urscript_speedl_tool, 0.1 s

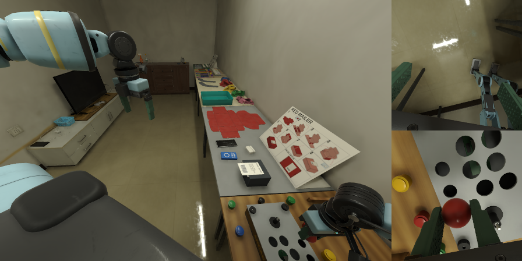R 363 516 138, 0 100 0, -100 0 0, 33. L -211 234 433, 0 100 0, 89 0 -45, 110. Base. Camera 647, 0 59 81, 100 0 0

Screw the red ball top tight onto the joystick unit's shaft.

speedl(in_tool([-0.170, 0.135, -0.039, 0.01, -0.06, -1.06]), a=5) # right
rq_move(189) # right
speedl(in_tool([0.000, 0.000, 0.000, 0.00, 0.00, 0.00]), a=5) # left
rq_move(0) # left
set_base([0.000, 0.000, 0.00])
